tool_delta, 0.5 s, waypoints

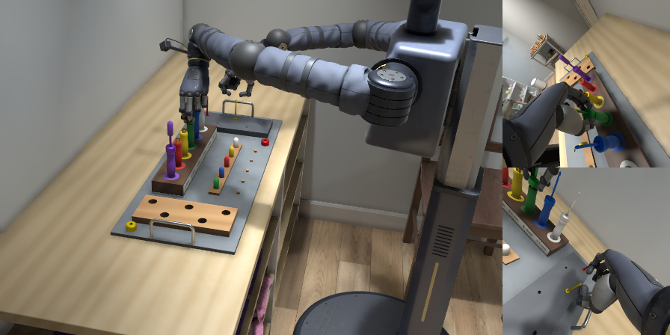R -17 751 1756, -12 99 -1, -99 -12 -10, 13, tips 17 27 106, 18 66 108, 6 44 74, -10 40 66, -21 39 59. L -136 710 1513, 4 100 -1, 16 0 99, 19, tips 15 -29 125, 24 -63 125, 6 -63 126, -10 -40 66, -21 -39 59. Base. Camera 854, 2 50 87, 100 -5 0

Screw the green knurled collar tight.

R500500500500500500499t499499501i500500500m500500500r500500500l500500500 L499497501504501600483t501484495i498507498m500507497r500500495l500500497 B500500500
